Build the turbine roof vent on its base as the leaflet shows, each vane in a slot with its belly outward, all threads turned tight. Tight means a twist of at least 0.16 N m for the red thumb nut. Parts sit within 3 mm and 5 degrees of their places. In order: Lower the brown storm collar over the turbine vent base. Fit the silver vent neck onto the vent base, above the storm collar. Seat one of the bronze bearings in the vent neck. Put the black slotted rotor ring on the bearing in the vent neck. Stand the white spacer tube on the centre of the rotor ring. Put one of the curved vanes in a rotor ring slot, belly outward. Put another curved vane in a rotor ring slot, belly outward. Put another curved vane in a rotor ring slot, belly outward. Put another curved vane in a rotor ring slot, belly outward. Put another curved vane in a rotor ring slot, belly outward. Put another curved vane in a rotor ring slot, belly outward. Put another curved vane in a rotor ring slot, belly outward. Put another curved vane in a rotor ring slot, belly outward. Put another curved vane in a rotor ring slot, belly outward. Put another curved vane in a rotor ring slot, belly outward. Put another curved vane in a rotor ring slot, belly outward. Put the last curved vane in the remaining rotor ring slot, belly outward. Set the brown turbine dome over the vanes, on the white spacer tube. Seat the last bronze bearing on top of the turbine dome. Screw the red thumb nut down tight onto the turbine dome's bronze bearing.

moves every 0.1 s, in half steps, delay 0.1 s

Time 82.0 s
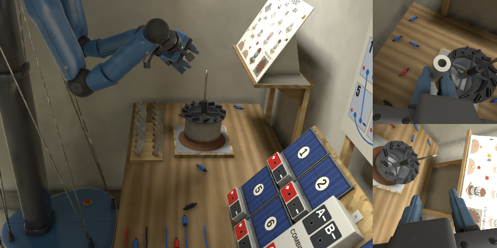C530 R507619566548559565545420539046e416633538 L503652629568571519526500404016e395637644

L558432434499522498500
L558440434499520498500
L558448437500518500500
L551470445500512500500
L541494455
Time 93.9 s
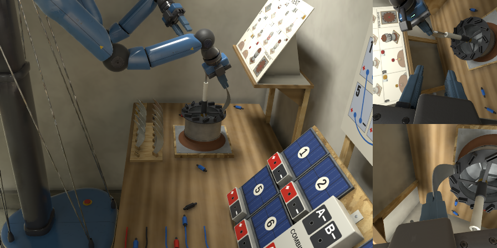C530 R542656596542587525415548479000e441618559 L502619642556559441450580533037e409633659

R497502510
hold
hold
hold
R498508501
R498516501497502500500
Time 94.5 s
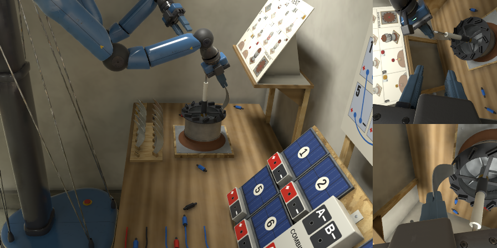C530 R542656598542587525415548479000e441618560 L502619642556559441450580533037e409633659

R498518501
R500516500
R500510500
hold
hold
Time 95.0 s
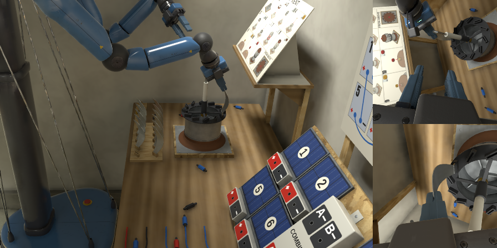C530 R542661598543587524414547479000e441618560 L502619642556559441450580533037e409633659

R503506500500500503500
R504512502498500504500
R503508500
hold
hold
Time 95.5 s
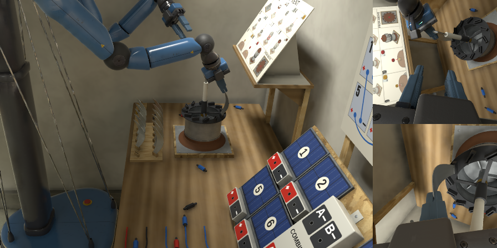C530 R542662598541588523414546479000e442617560 L502619642556559441450580533037e409633659

hold
R500500500
R500500500500500500515
hold
hold
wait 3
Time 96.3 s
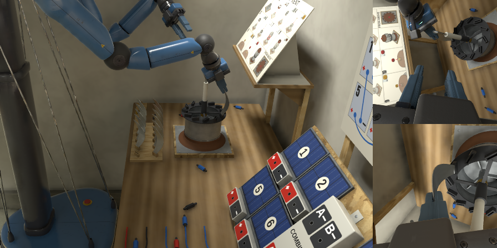C530 R542663598541588523414546479015e442617560 L502619642556559441450580533037e409633659

R495488496
R486468491
R473456480500498500500
R461456467500494500500
R452472449500488500500
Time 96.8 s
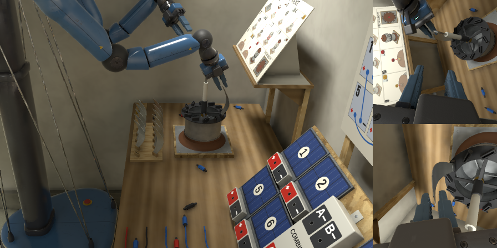C530 R538655595541588524414546478015e438621558 L502619642556559441450580533037e409633659

R442496431501480502500
R432516426500476503500
R424526432500476503500
R417534445501478502500
R412542458500478500500
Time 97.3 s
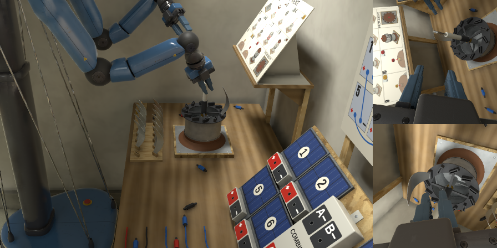C530 R520657577535588531419545462015e422631547 L502619642556559441450580533037e409633659

R409546471498480501500
R406548480498482501500
R406550485501482502500
R408552486501484502500
R409550488498484501500
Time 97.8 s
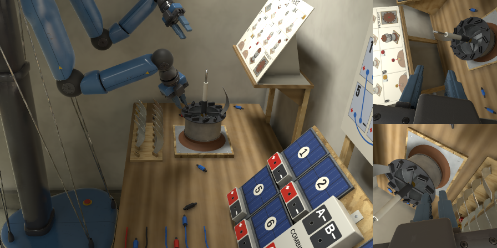C530 R495670570529588537427545448015e398638543 L502619642556559441450580533037e409633659

R409550488498482501500
R420554492501484502500
R440560500501488502500
R463562507
R488558514500496500500
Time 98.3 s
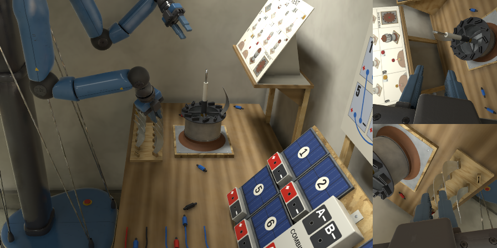C530 R474685569523589540435545439015e380639542 L502619642556559441450580533037e409633659

R503552518
R508546517
R506532511
R502514506
hold
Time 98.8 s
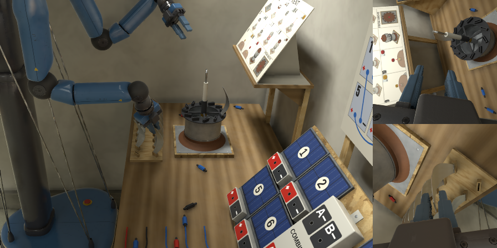C530 R475697573522589541435545438015e382639542 L502619642556559441450580533037e409633659

R499498498
hold
R500500500500500500485
hold
hold
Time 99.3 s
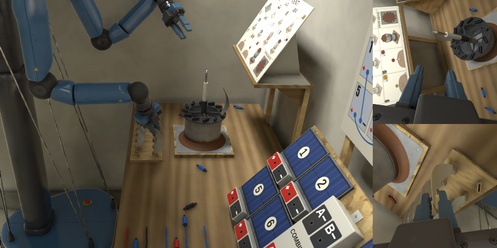C530 R474697573522589541435545438014e382639542 L502619642556559441450580533037e409633659

R500498500
hold
hold
R500488500
R502466499
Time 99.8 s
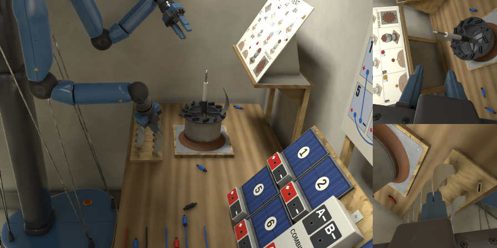C530 R474696573522589541435545438000e382639542 L502619642556559441450580533037e409633659

R507440492500502500500
R519418481500506500500
R531408475500510500500
R544406475500516500500
R561412482500526500500
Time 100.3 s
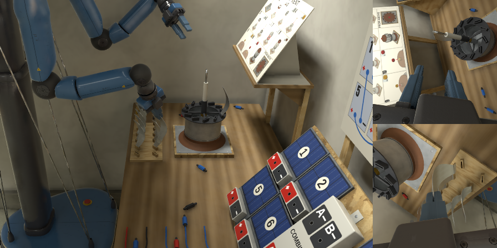C530 R481674568526588539431545444000e388639543 L502619642556559441450580533037e409633659

R578424492500536500500
R591440505500546500500
R601456515500554497500
R605468521500560497500
R607476523500562497500
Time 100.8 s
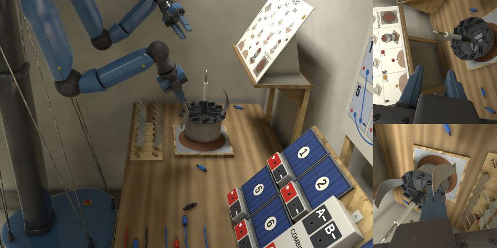C530 R506659569541588523413546480000e408636546 L502619642556559441450580533037e409633659

R603480525500560497500
R599482529500558497500
R584486540500548497500
R564492552500532497500
R543500558500516497500
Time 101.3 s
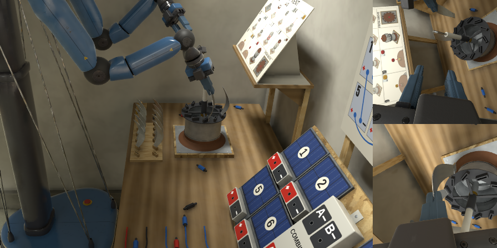C530 R531655579548587502414547522000e429627556 L502619642556559441450580533037e409633659

R527504560499506498500
R513506548
R506504528
R503502510
hold
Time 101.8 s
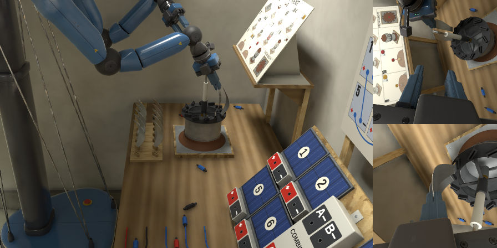C530 R536656590549587500415548524000e434623561 L502619642556559441450580533037e409633659

hold
hold
hold
R497504500500502500500
R496510501
R496510501
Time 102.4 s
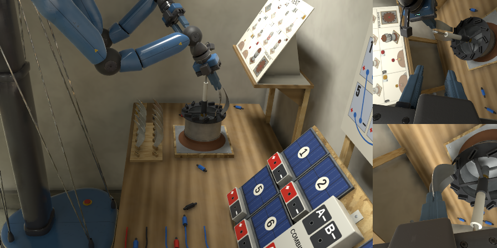C530 R535657590549587500416547525000e434623561 L502619642556559441450580533037e409633659

R500508500
R500512500
R500514500
R500510500
hold
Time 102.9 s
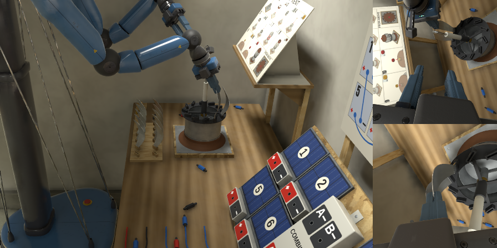C530 R535660590549587500416547525000e433623561 L502619642556559441450580533037e409633659

hold
hold
R500506500
R500512500500498500500
R509510506501486502500
R518502511502474503500
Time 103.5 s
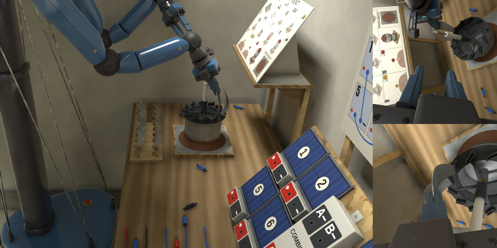C530 R535662590549587501415547523000e434623561 L502619642556559441450580533037e409633659

R519500516501468502500
R516500518500466500500
R514498519500466500500
R513498518500466500500
R511498519500466500500
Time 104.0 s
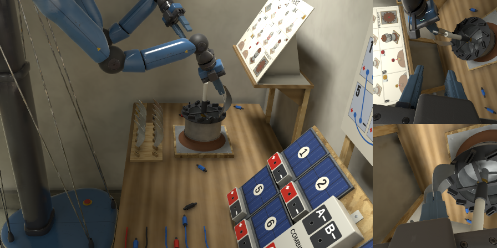C530 R540663595545588516411546496000e439619560 L502619642556559441450580533037e409633659

R509498518500468500500
R506498511500480500500
hold
R500500500
hold
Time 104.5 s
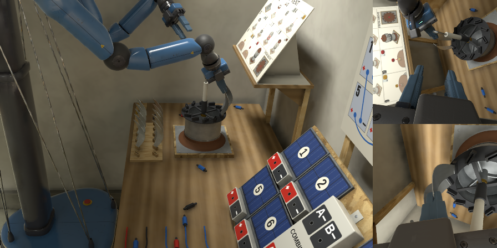C530 R542663598541588524413546480000e442617560 L502619642556559441450580533037e409633659

R500498500500500500515
hold
hold
hold
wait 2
R497496500
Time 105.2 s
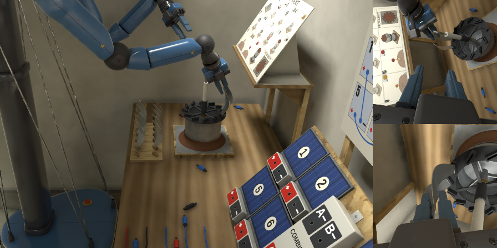C530 R542662598541588524413546480015e442617560 L502619642556559441450580533037e409633659

R488478494
R478460487
R465456469500496500500
R454462455500490500500
R441484437500482500500
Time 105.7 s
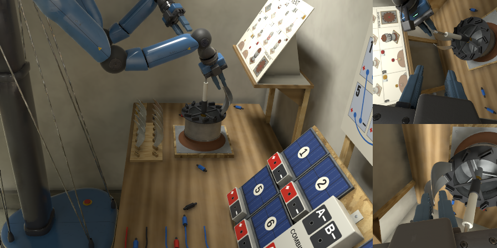C530 R536654593541588525414546478015e436622556 L502619642556559441450580533037e409633659

R431508427500476503500
R421524434500476503500
R412528448500476500500
R402534468500478500500
R398538486500482503500
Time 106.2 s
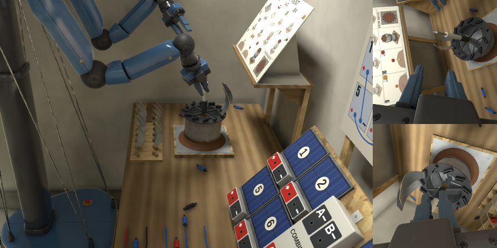C530 R515658577535588533421546460015e417633547 L502619642556559441450580533037e409633659

R396540497500486503500
R396540505498486501500
R398542506498486501500
R399542505500486500500
R399540505501486502500
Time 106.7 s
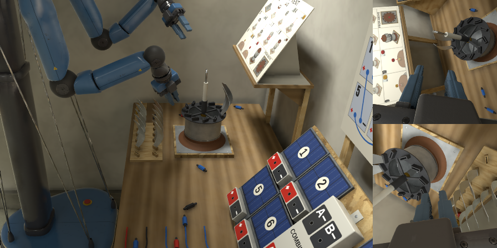C530 R487669577529589536426545449015e391639543 L502619642556559441450580533037e409633659

R396540505501486502500
R398540506500486500500
R403540507500488500500
R420548510500490500500
R441556514500490503500
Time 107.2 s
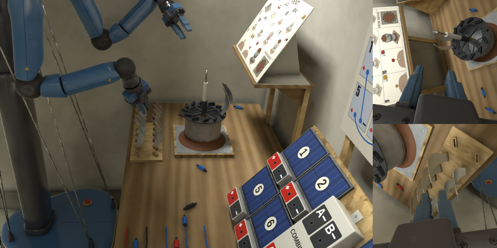C530 R460680578524589540433545441015e366637538 L502619642556559441450580533037e409633659

R469558518
R493556520500498500500
R504550519
R508540514
R504524509
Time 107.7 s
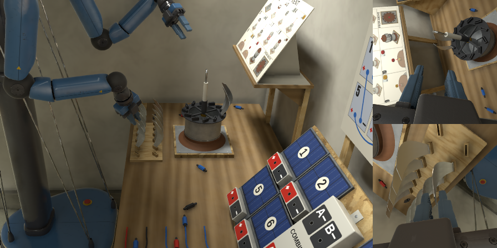C530 R455695583522589540435544438015e366636536 L502619642556559441450580533037e409633659

hold
hold
hold
R500500500500500500485
hold
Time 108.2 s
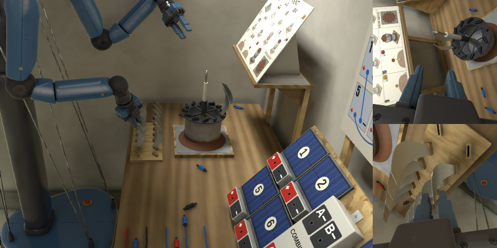C530 R455697584522589540435544438015e366637536 L502619642556559441450580533037e409633659

hold
R500498500
R499494498
R500478497
R502456496
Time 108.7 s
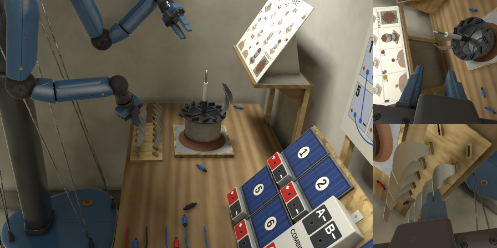C530 R455695584522589540435545438000e366636536 L502619642556559441450580533037e409633659

R512432489500504500500
R523414478500506500500
R533408471500510500500
R543408468500514500500
R559416466500522500500
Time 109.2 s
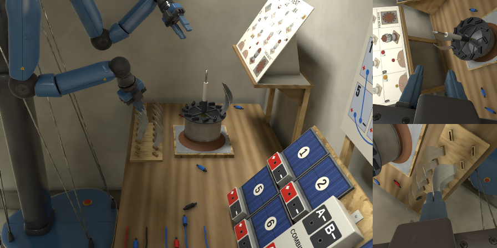C530 R462673578526588539431545443000e370638539 L502619642556559441450580533037e409633659

R572426466500528500500
R585442467500536500500
R597456470499542498500
R605470477499544498500
R608478485500546497500
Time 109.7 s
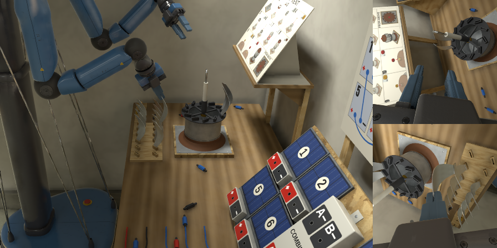C530 R486658569538588528416545471000e392639543 L502619642556559441450580533037e409633659

R609482496500546497500
R608486505500544497500
R607490513500544497500
R605494521499542498500
R600496531499538498500
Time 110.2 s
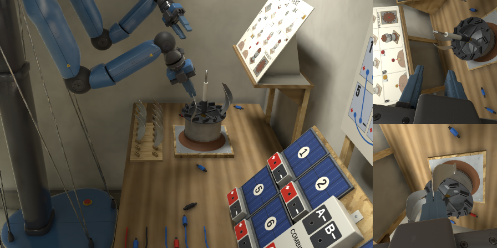C530 R516655571547588510412546508000e416633549 L502619642556559441450580533037e409633659

R587498537500532497500
R569502549500524497500
R548504559499514498500
R530506560499506498500
R519506556
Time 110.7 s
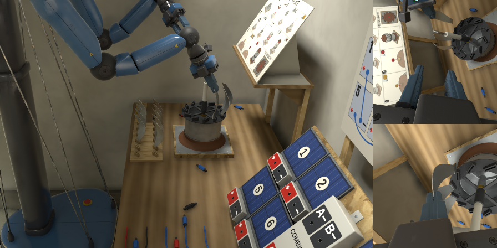C530 R534655584549587500415547525000e432624559 L502619642556559441450580533037e409633659

R510504537
R504502519
hold
R498500501
hold
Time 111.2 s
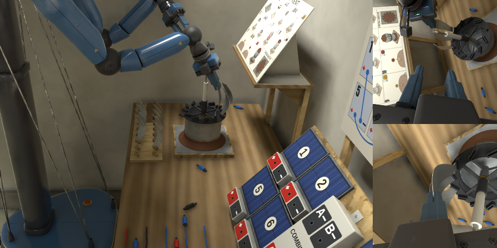C530 R535656589549587500416548525000e434623561 L502619642556559441450580533037e409633659

hold
R498506501500502500500
R500510500501504502500
R500510500
R500508500
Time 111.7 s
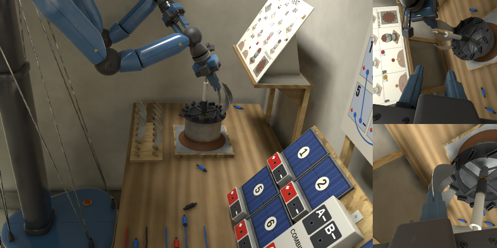C530 R535658589548588499416547527000e434623561 L502619642556559441450580533037e409633659

R500512500
R500514500
R497510500
hold
hold
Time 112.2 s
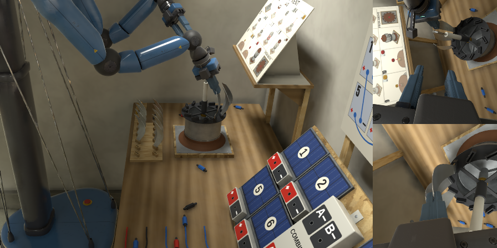C530 R535661589548587499416547527000e433623561 L502619642556559441450580533037e409633659

hold
R500506500
R503512500500498500500
R512510506501486502500
R518502511502472503500
R519500516501466502500
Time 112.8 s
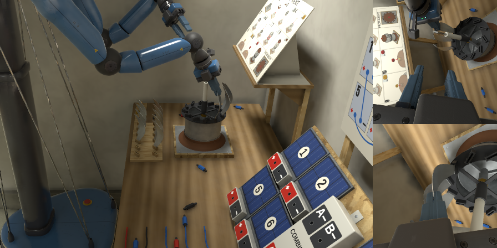C530 R537663591547588505413546517000e435622561 L502619642556559441450580533037e409633659

R519498519500466500500
R516498518500464500500
R514498519500464500500
R511498522500466500500
R510500520500468500500
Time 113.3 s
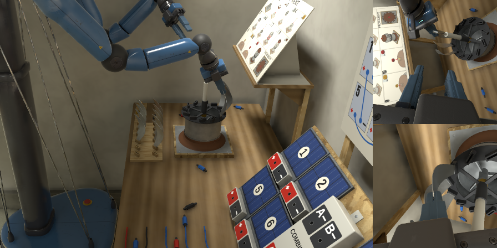C530 R542663596542588520412545487000e441618560 L502619642556559441450580533037e409633659

R507500512500480500500
hold
hold
hold
R499498498500500500515
hold
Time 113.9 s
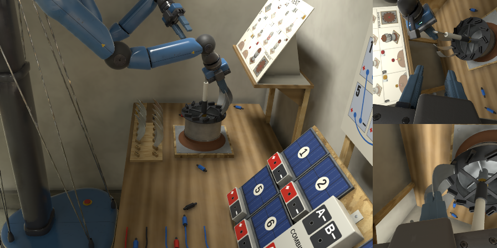C530 R543663598540588524413545480000e443616560 L502619642556559441450580533037e409633659

hold
hold
hold
hold
R493488498
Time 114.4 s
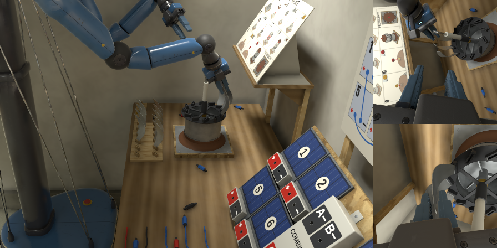C530 R543663598540588524413545480015e443616560 L502619642556559441450580533037e409633659

R484468492
R473456480500498500500
R462456466500494500500
R450472450500488500500
R440496432500480500500
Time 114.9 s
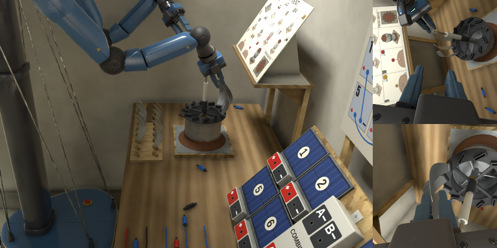C530 R534653590539588526414545476015e436622556 L502619642556559441450580533037e409633659

R430516430500476500500
R420528440500474503500
R413536457500476503500
R408542476500478500500
R404548491500480500500
